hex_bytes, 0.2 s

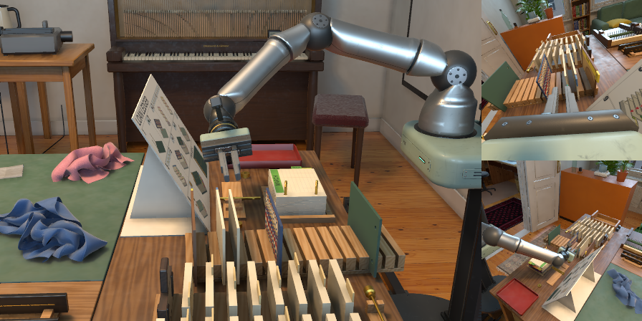R -17 444 1091, 15 37 -92, -99 13 -10, 12. Base. Camera 575, 0 35 94, 100 -1 0

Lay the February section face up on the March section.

81E85D8C57A982C6F6E34800800800
